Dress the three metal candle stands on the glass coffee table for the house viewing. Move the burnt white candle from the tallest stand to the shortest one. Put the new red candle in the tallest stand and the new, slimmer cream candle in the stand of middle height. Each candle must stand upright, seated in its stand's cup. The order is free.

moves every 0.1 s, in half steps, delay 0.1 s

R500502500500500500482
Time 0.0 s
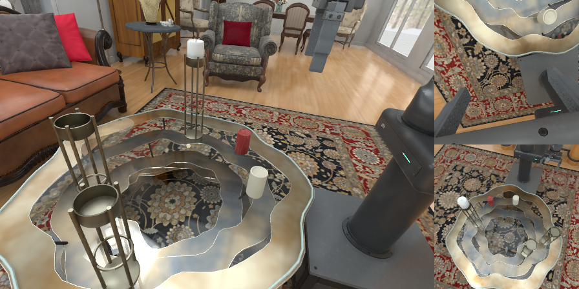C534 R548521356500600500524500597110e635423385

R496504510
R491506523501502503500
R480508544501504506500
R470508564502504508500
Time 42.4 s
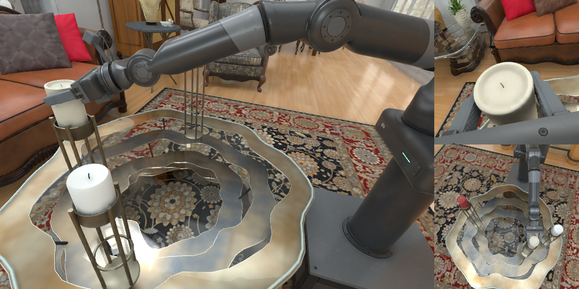C534 R409559375406534493493500600064e560510386

R502522501
R500514500
hold
hold
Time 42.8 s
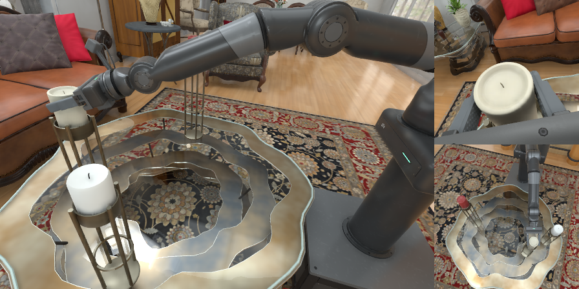C534 R410561375406534493493500600064e560512387

R500500500
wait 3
R500502500500500500540
R500502500500500500540
R500502500500500500540
R500502500500500500540
R500502500500500500540
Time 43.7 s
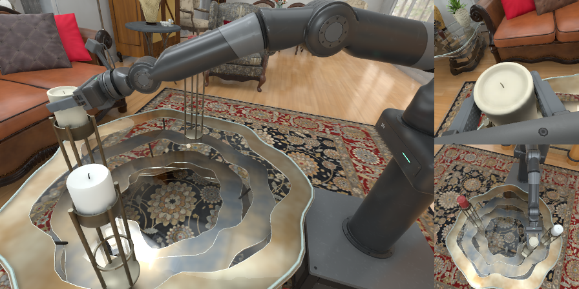C534 R410561375406534493493500600069e560512387

R500502500500500500540
R500502500500500500532
hold
hold
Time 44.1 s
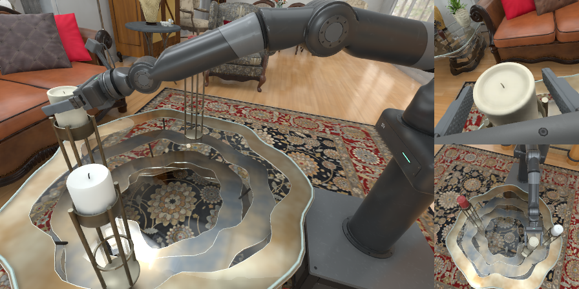C534 R410561375406534493493500600104e560512387

hold
hold
R511504502
R525502501
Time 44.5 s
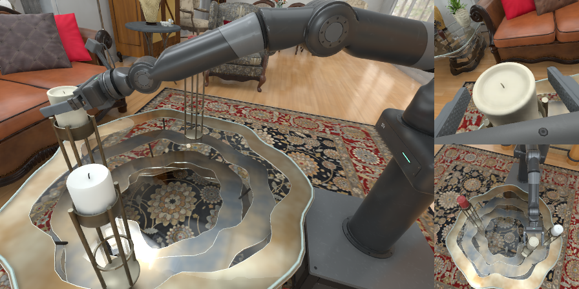C534 R410562375406534493493500600110e560510387

R547494503
R566488503
R586482506
R597482506499500497500
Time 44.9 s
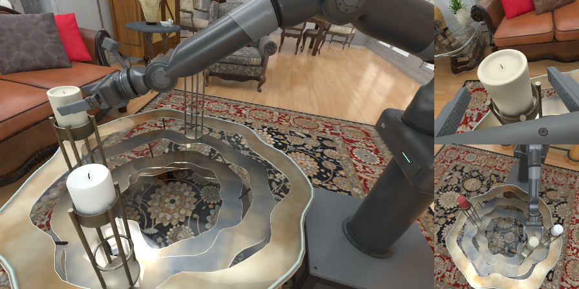C534 R423559376406534493493500600110e565490387

R600480505
R596480505
R583482502
R569484503500500500500
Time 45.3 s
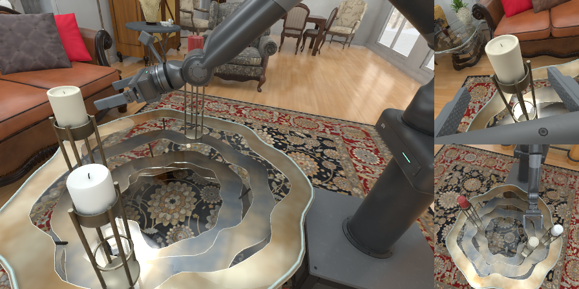C534 R443555378406535493493500600110e574470388

R549490500
R532494501
R516498501
R506500501
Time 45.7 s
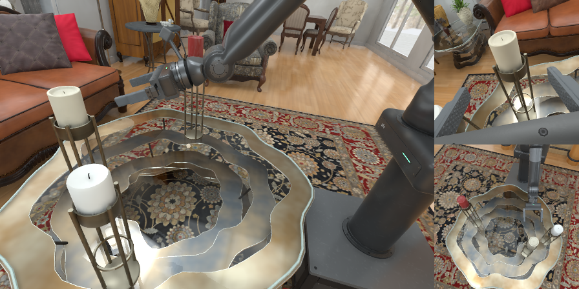C534 R451553378406535493493500600110e578464389

hold
hold
hold
hold
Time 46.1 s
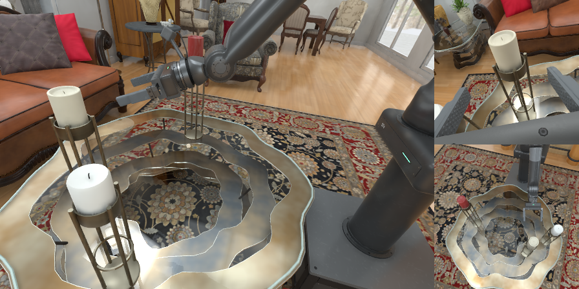C534 R451553378406535493493500600110e578464389

hold
hold
hold
hold
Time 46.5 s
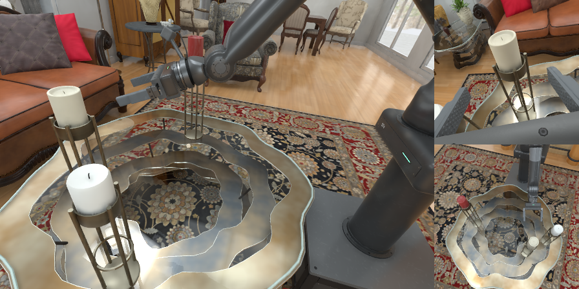C534 R451553378406535493493500600110e578464389

done
